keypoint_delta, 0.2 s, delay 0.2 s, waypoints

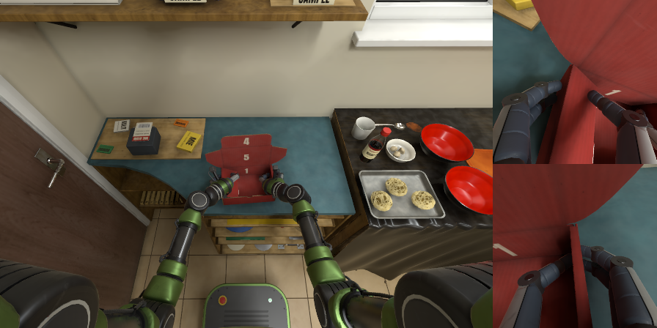R 105 874 506, -2 62 78, 100 -2 4, 3, tips 0 -8 143, 12 12 145, -12 13 145. L -84 843 478, 6 68 74, 93 -30 20, 41, tips 0 28 144, 12 -27 146, -12 -34 146. Base. Head 0 57. Camera 906, 0 84 54, 100 0 0

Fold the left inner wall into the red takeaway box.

R502514497498492504489493504t500522486i500479490m500482492 L521517507447518494459477504t500495500i500505500m500507500 B500500500 E501502
